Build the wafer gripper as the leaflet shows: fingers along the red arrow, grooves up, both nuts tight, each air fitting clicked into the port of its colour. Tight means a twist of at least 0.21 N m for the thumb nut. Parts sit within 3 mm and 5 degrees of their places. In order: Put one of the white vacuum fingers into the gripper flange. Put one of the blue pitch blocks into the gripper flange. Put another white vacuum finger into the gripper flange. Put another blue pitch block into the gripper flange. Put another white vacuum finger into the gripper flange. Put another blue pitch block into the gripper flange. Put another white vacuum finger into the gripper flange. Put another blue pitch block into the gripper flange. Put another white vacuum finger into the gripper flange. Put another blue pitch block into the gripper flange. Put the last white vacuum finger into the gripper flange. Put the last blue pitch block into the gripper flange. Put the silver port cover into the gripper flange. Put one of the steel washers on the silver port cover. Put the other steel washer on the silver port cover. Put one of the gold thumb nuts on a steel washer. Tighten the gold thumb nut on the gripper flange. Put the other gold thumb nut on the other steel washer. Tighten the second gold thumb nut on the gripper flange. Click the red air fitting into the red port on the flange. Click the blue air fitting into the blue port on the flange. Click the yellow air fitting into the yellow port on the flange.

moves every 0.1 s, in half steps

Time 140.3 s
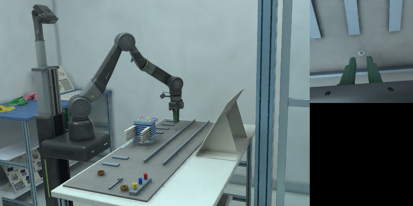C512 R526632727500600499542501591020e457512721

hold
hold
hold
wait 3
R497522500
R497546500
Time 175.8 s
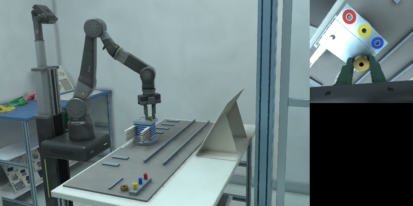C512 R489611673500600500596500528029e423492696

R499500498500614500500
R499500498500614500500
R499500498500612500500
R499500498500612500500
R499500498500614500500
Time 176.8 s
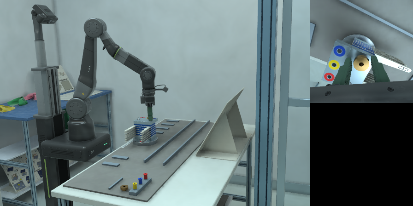C512 R489611673500600500509500400039e423492696

R499500498500492500500
R499500498500454500500
R498498501500412500500
R498498501500390500500
R498498501500386500500
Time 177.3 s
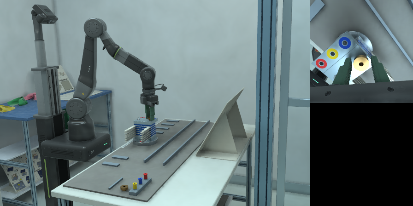C512 R489611673500600500558500419037e423492696

R499500498500386500500
R499500498500386500500
R497500500500388500500
R498498501500388500500
R498498501500386500500
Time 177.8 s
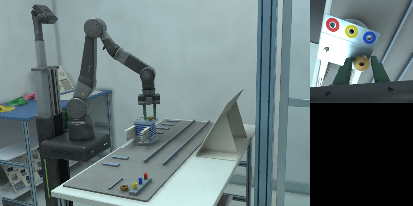C512 R489611672500600500600500510037e423492696

R500500500500386500500
R499500498500386500500
R497500500500386500500
R498498501500386500500
R498498501498386501500
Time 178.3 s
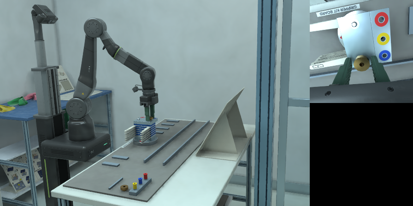C512 R489611673500600500541500591037e423492696

R500498500498388501500
R499500498500388500500
R499500498500386500500
R497500500500386500500
R498498501500386500500
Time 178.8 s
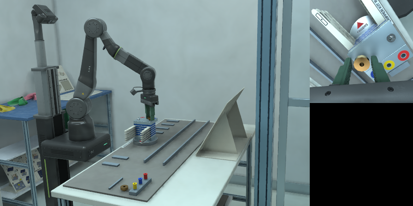C512 R489611672500600500442500581037e423492696

R498498501500386500500
R498500501500386500500
R497500500500388500500
R499500498500388500500
R499498498500386500500
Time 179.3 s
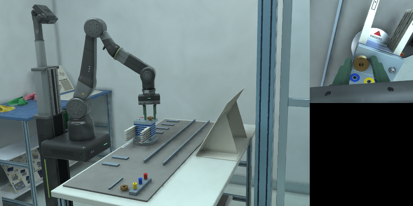C512 R489611672500600500400500491037e423492696

R500498500500386500500
R498498501500394500500
R498500501500434500500
R497500500500476500500
R499500498500496500500
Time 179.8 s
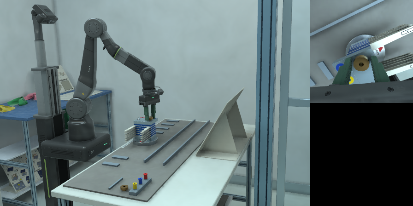C512 R489611673500600500431500427037e423492696

R499498498500500500463
hold
hold
R498500501
hold
hold
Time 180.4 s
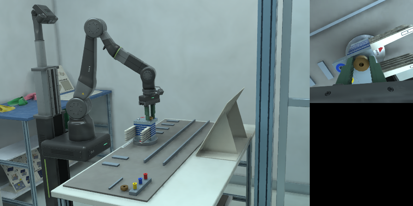C512 R489611672500600500431500427029e424492696

hold
hold
R497500500500546500500
R497500500500592500500
R497500500500612500500
R498500501500614500500
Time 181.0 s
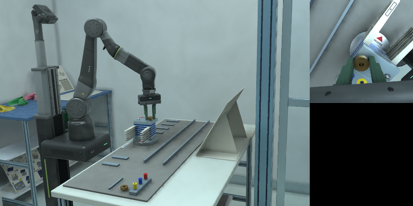C512 R489611672500600500401500483029e424492696

R498500501500614500500
R498500501499614498500
R498500501499614498500
R500500500500614500500
R500500500500614500500
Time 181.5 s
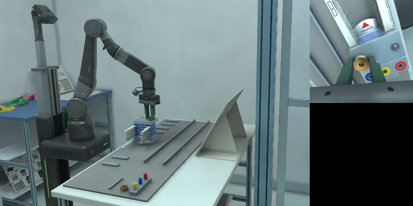C512 R489611673500600500436500577029e424492696

R500500500500612500500
R500500500500612500500
R500500500499614498500
R500500500499614498500
R500500500499614498500
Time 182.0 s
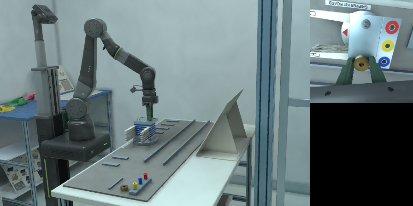C512 R489611673500600500534500594029e424492696

R499500498500614500500
R499500498500614500500
R499500498499614498500
R499500498499614498500
R499500498500614500500
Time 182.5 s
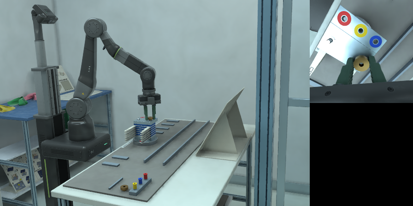C512 R489611673500600500598500517029e423492696

R499500498500614500500
R499500498500612500500
R499500498500612500500
R499500498500614500500
R499500498500614500500
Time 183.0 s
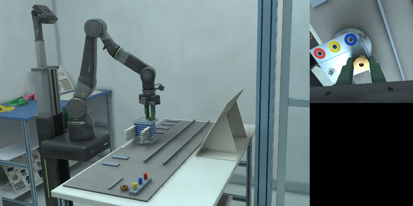C512 R489612673500600500564500424028e424492696

R499500498500614500500
R499500498500606500510
R497500500500568500508
hold
hold
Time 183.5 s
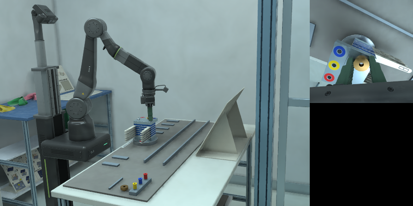C512 R489612673500600500509500400036e424492696

hold
R499500498500500500500
R499500498500492500500
R500498500500454500500
R498498501500412500500
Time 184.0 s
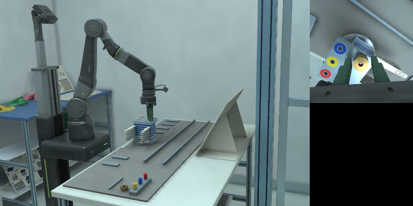C512 R489612672500600500531500405037e424492696

R498498501500390500500
R497500500500386500500
R499500498500386500500
R500500500500388500500
R498498501500388500500
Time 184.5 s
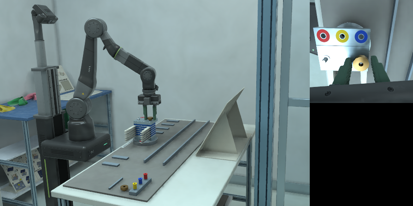C512 R489612672500600500598500478037e424492696

R498498501500386500500
R497498500500386500500
R499500498500386500500
R497500500500386500500
R498500501500386500500
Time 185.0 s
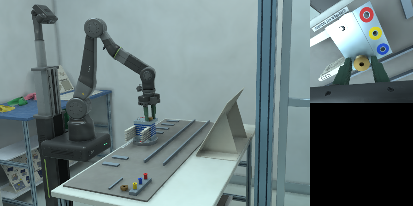C512 R489612672500600500567500574037e424492696

R498498501500388500500
R499498498500388500500
R499500498500386500500
R498500501500386500500
R498500501498386501500
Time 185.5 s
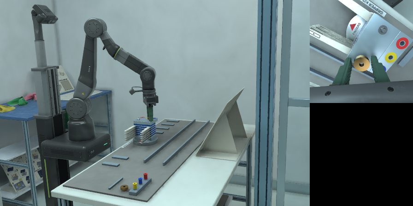C512 R489612673500600500470500595037e424492696

R497498500498386501500
R499498498500386500500
R500498500500388500500
R498500501500388500500
R498500501500386500500
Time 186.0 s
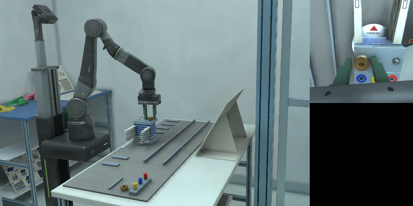C512 R489612673500600500402500522037e424492696

R499500498500386500500
R499498498500386500500
R497498500500386500500
R498498501500394500500
R498500501500434500500
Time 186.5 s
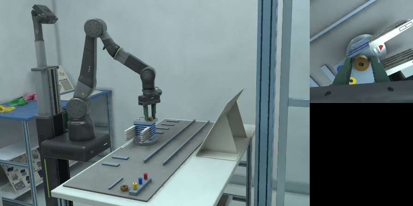C512 R489612673500600500428500430036e424492696

R500500500500476500500
hold
R497498500500500500463
hold
hold
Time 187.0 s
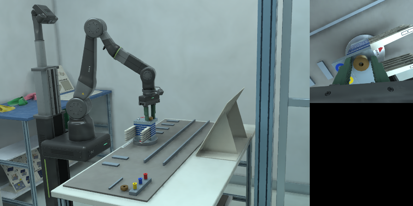C512 R489612673500600500432500427036e424492696

R500500500
hold
hold
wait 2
R499500498500546500500
R499500498500594500500
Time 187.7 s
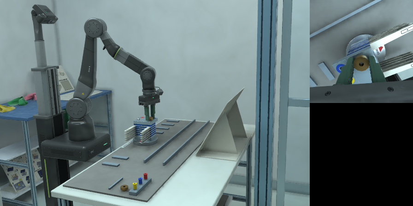C512 R489612673500600500423500436028e424492696

R499500498500612500500
R499500498500614500500
R499500498500614500500
R499500498499614498500
R499500498499614498500
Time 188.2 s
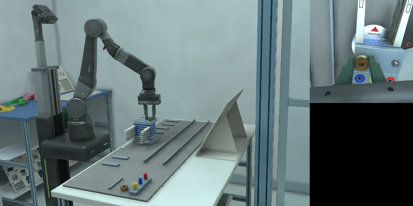C512 R489612672500600500406500535028e424492696

R498500501500612500500
R500500500500612500500
R500500500500614500500
R500500500500614500500
R500500500500614500500
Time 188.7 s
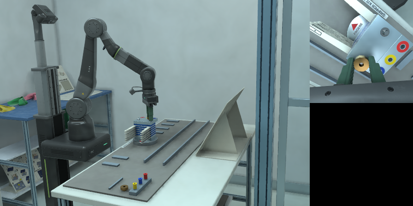C512 R489612673500600500483500598027e424492696

R500500500500614500500
R500500500500614500500
R499500498500614500500
R499500498500614500500
R499500498500614500500
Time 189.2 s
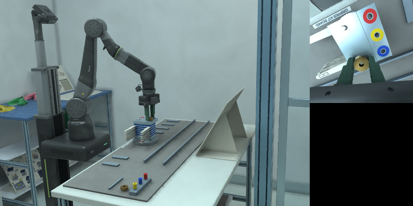C512 R489612673500600500577500564027e424492696

R499500498500614500500
R499500498499614498500
R499500498499612498500
R499500498500612500500
R499500498500614500500
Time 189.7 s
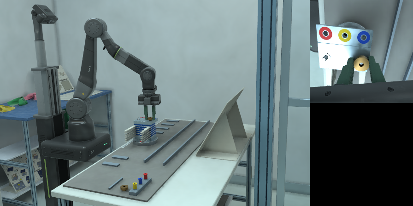C512 R489612673500600500594500466027e424492696

R499500498500614500500
R499500498500614500500
R499500498500614500500
R497500500500606500510
R497500500500568500500
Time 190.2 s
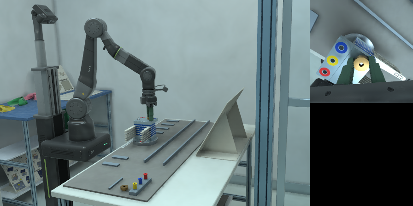C512 R489612673500600500520500402027e424492696

hold
hold
hold
hold
R499500498500492500500
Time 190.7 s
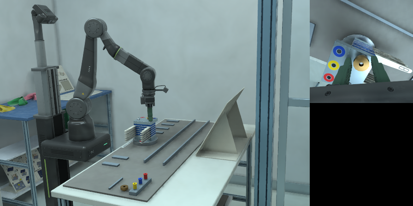C512 R489612673500600500509500400037e424492696

R499500498500454500500
R500498500500412500500
R498498501500392500500
R498500501500386500500
R497500500500386500500
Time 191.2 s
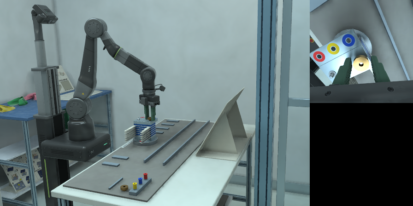C512 R489612673500600500574500433037e424492696

R497498500500386500500
R499498498500386500500
R500500500500386500500
R500500500500388500500
R498500501500388500500
